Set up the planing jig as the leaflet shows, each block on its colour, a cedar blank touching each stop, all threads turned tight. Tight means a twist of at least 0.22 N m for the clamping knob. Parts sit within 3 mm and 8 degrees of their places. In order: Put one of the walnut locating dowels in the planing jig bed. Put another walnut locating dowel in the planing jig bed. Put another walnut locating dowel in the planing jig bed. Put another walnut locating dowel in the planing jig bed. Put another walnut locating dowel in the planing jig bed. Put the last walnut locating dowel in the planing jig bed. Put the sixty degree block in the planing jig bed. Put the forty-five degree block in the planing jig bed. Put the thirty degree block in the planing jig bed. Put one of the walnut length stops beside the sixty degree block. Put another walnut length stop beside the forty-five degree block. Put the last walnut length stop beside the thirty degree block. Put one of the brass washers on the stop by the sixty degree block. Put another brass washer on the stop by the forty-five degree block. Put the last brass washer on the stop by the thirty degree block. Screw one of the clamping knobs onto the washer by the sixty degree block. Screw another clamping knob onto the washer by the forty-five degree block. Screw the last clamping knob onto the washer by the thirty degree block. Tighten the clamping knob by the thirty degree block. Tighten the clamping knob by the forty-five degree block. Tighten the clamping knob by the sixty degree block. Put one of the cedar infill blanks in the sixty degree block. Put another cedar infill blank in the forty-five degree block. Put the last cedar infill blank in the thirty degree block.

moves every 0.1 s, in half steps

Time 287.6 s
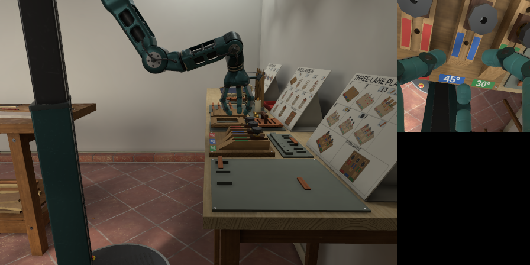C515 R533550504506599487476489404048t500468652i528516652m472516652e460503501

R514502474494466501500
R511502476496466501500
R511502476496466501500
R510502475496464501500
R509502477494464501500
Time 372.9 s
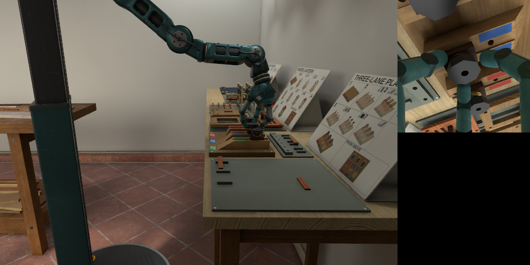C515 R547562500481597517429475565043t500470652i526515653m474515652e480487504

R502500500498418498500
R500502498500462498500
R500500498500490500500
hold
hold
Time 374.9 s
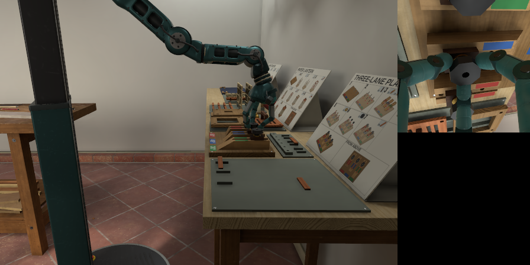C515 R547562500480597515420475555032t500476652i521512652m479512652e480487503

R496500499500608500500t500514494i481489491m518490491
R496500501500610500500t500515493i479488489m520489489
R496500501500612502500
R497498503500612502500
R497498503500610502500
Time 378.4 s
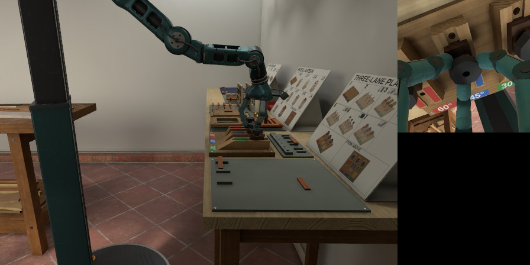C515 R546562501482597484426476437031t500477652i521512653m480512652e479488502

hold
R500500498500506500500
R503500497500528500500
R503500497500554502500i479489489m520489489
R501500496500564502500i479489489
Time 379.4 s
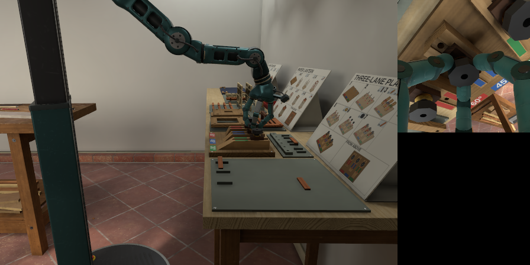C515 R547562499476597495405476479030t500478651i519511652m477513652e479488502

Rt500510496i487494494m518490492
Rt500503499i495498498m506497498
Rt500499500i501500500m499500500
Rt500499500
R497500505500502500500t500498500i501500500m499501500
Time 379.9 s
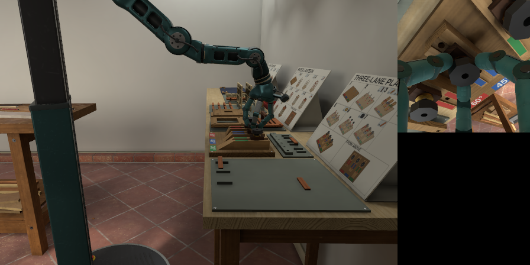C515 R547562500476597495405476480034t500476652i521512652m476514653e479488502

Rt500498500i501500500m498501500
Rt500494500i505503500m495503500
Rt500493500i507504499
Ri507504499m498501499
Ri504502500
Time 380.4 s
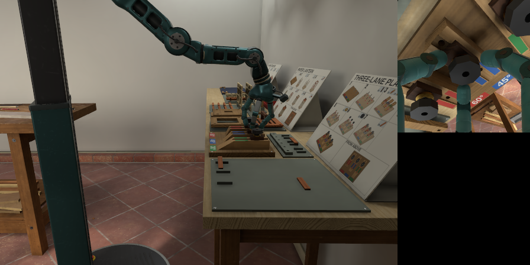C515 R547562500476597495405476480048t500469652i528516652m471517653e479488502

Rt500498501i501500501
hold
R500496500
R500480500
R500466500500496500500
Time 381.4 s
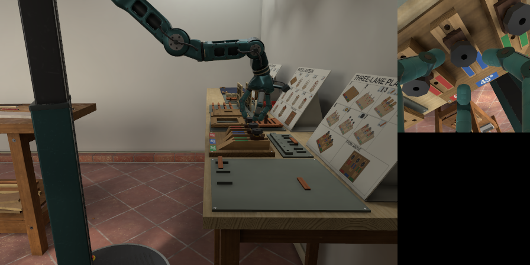C515 R547554502479597488415475453049t500467653i528516653m472516652e478489503

R499494512500464500500
R499494512500464500500
R499492512500464500500
R499494512500464500500
R499496512500464500500
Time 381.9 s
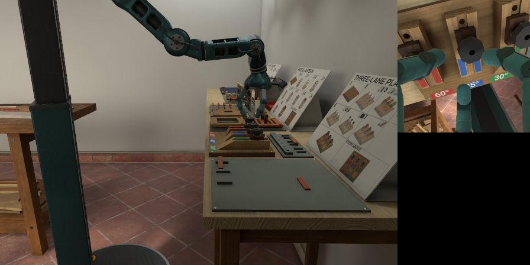C515 R547553505485597481436475427049t500467653i528516653m472516652e478489504

R499496512500464500500
R499496512500464502500
R500496510500464502500
R500496510500464500500
R500496510500464500500
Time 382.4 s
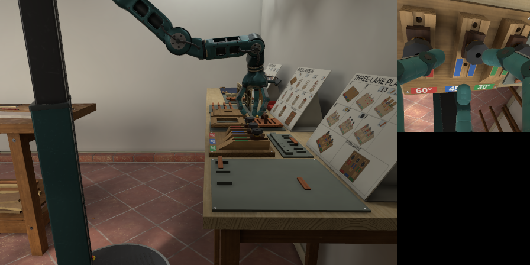C515 R547552508492597476466475409049t500467653i528516653m472516652e479488505

R498496510500466500500
R498496510500466500500
R498498510500464500500
R500498510500464500500
R500498510500464502500
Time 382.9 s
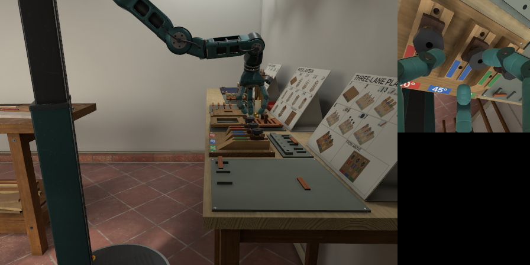C515 R547551511501597475498475403049t500467653i528516653m472516652e480487507

R500498510500464502500
R498498508500464500500
R498498508500464500500
R498500508500464500500
R500500508500464500500
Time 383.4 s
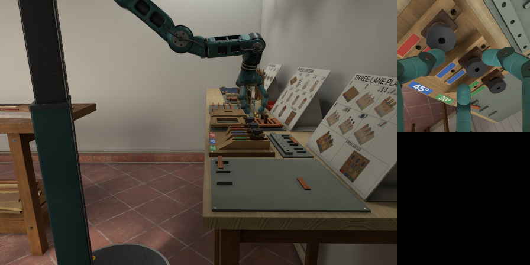C515 R547551513510597476532474409049t500467653i528516653m472516652e481486508

R500498510500464502500
R500498510500464502500
R498500508500464500500
R498500508500464500500
R498500508498464500500
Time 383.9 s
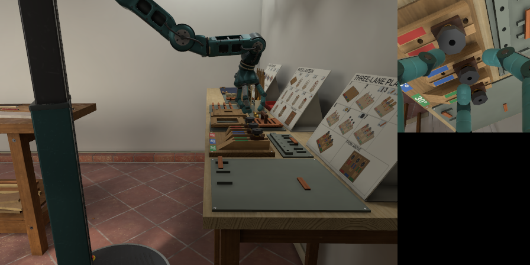C515 R547550516517597481562474425049t500467653i528516653m472516652e482485509

R498500508498464500500
R499500506500464500500
R501500506500464500500
R500500508500464502500
R500500508500464502500
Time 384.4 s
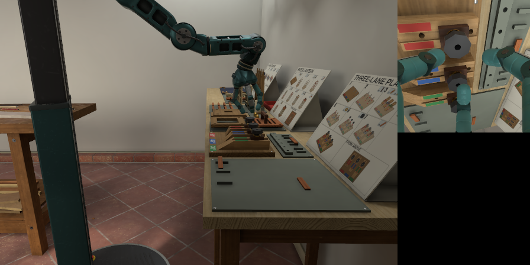C515 R547550518522597488584474451049t500467653i528516653m472516652e483484511

R500502508500466500500
R499502506498466500500
R499502506498464500500
R499504506500464500500
R499506504500464500500
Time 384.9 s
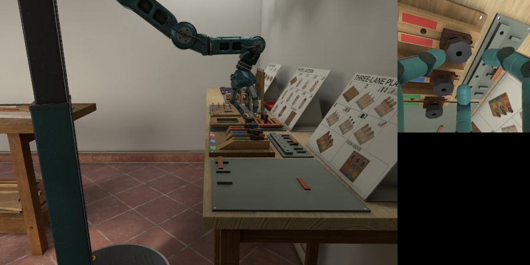C515 R547551520526597496595474482049t500467653i528516653m472516652e483483512

R501506504500464500500
R502506502500466500500
R500504502500480500500
hold
R500500500
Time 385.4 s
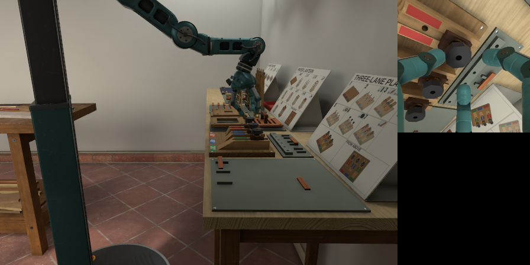C515 R547552521526597501597474501049t500467653i528516653m472516652e484482513

R500500498498500500500
hold
R500500500500500500500
R500504502t500503500i498499500m501499501
R500520502t500504499i495497499m503498500
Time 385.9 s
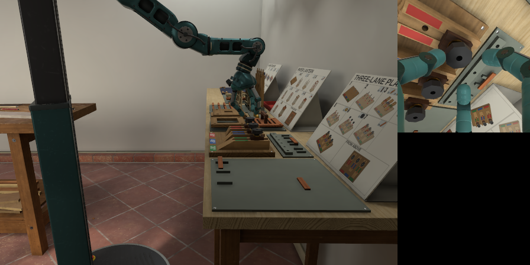C515 R547553521526596500596474502047t500468653i528516653m472516652e484482513

R498534502t500511496i487492495m512493496
R498536500t500503499i497498499m503498499
R500530500500496500500t500498501i503502501m498501501
R502516498500478500500t500494502
R500506498500456500500m496502502
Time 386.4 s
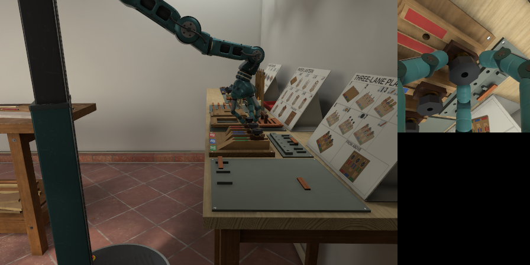C515 R547561521526597504596474513043t500470652i526515652m474515652e487478513

R500500498500446500500t500499500m499501500
R500500498500450500500
R500500500500470500500
R498500500
hold
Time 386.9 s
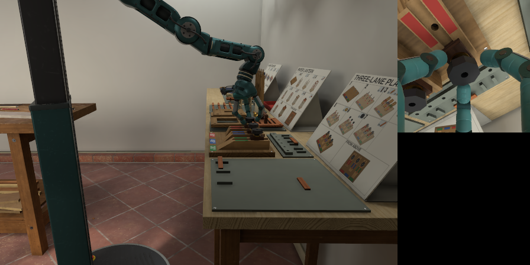C515 R547561520524596511588474540044t500469652i526515652m474515652e487479514

hold
Rt500502500i498499500m502499500
Rt500504500i496498500m504498500
Rt500504500
Rt500504500i496498500m504498500
Rt500504500i496498500m499500500
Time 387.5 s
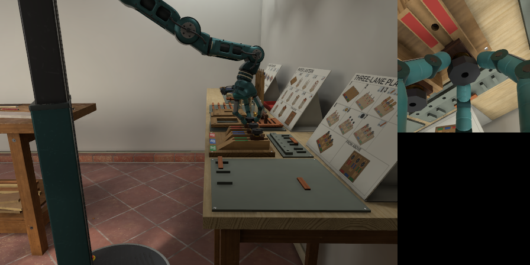C515 R547561520524597511588474540036t500474652i522513652m477513653e486479514

Rt500504500i496498500
Rt500499500i499500500m501499500
Rt500504498i494497497m507496497
Rt500508497i490494495m512493496
Rt500508497i491495496m510494496
Rt500508497i490494496m510494496
Rm510494496
Rt500508497
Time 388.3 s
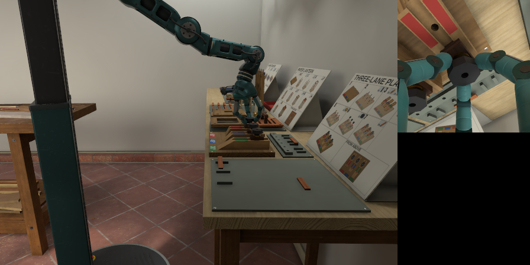C515 R547561520524597511588474540033t500476652i520512652m478513652e486479514

Ri490494495
R500498500500506500500t500509497i490493495m511493496
R500498502500546500500i489493495
R499498504500588500500i489493495m512493495
R501498504500606500500t500510496i488492494m512492494
R501500504500610500500t500511495i487491493m514491493
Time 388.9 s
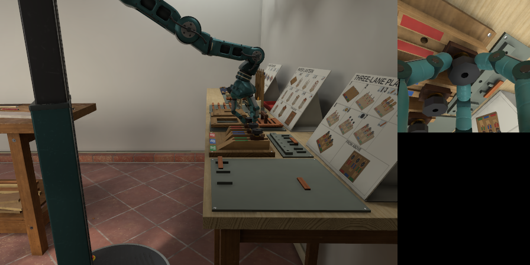C515 R547561521526597496596474488032t500476652i520512652m478513652e487478513

R501498504500610500500i487491493
R501498504502610498500i487491493
R502498502502608498500i487491493
R502498502500608500500i487491494
R503498503500610500500i487491494
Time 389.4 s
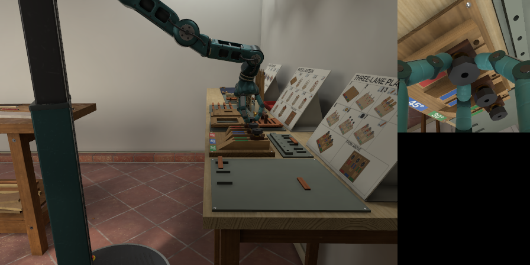C515 R547561521510596475538474411032t500476652i520512652m478513652e485481513

R504498501500610498500i487491494m514491494
R502498500500608498500i487490493
R502498500500610498500i487490493
R502500498500610500500i487490493m514491493
R502498498498606500500i487490493m513491493
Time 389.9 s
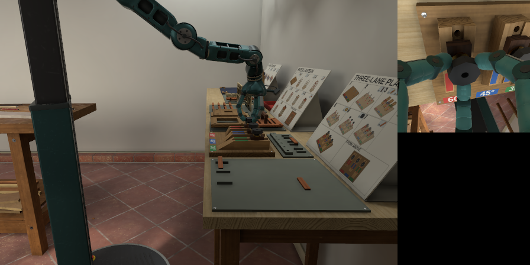C515 R547561521483596480442474423032t500476652i520512652m478512652e483483512

R502498500498598498500i487490493m513491493
R502498500498582498500i487490493m513491493
R502498500498548498500i487490493m513491494
R502498502498516500500i487490493m513491494
R502498502498502500500i487490493m513491494
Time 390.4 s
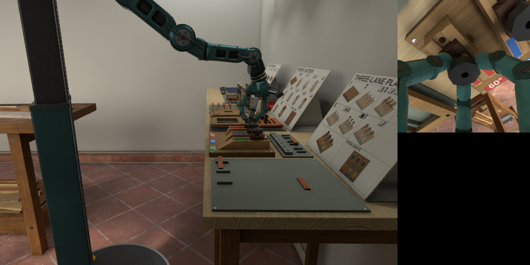C515 R547561520475597492409474469032t500476652i520512652m478512652e482484512

Ri487489493m513491494
Rt500508497i490492495m510493495
Rt500503499i497497499m504498499
R500498502t500499500i501500500m499500500
Rt500499500m499501500
R500500502498490500500t500498500i501501500m498501500
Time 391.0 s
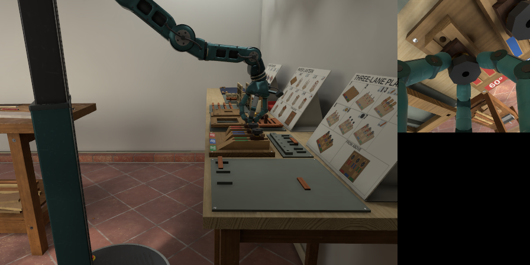C515 R547561521475597492408474469036t500475652i523513653m477513652e482485513

R498500502498452500500t500498500i501501500m498501500
R498500502500412500500t500497500i501501499m498501500
R498500502500394500500
R498500502500390500500
R498500502500390500500t500499500i502501500m499501500
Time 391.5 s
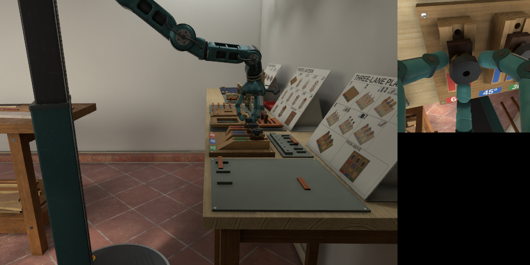C515 R547561521488597477456474414040t500472652i524514652m475514652e482484512

R498498500500390500500
R496500499500390502500t500499500
R496500499500392502500
R496500499500390500500
R497498497500390500500
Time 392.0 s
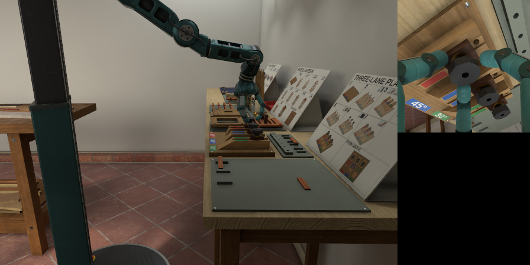C515 R547561521515596478552473419043t500471652i526515652m474515652e485481513

R497500497500392502500t500499500
R498500498500392502500
R498498498500390500500
R498498498500390500500
R498500498500392502500
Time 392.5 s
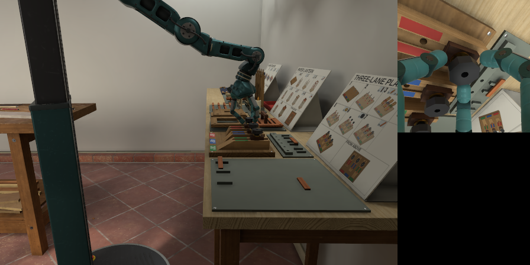C515 R547561520527596502596473505044t500470652i526515652m474515652e486479513

R501500496500392500500
R502500498500390500500
R502500498498390500500
R502498498498390500500
R502500500500392500500
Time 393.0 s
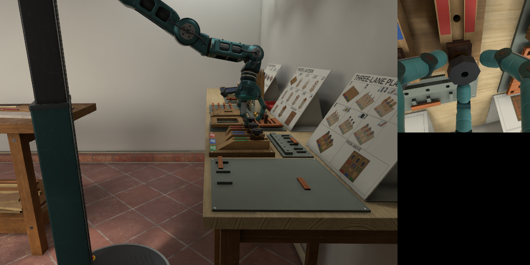C515 R547561520512596524544474586044t500470652i526515652m474515652e485480514

R504500501500392500500
R504502501498390500500
R504502501498390500500
R503500503500392498500
R502498502500392498500
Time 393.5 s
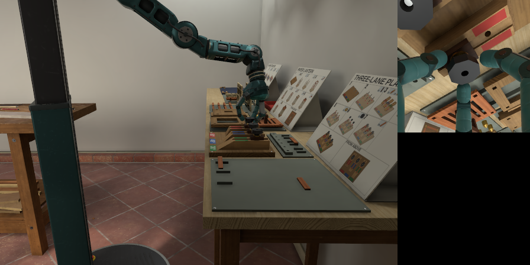C515 R547561521486596522448474581044t500470652i526515652m474515652e483483514

R502500502500390500500
R502500502500390500500
R502500502500400498500
R502502500500438498500
R500500498500478500500
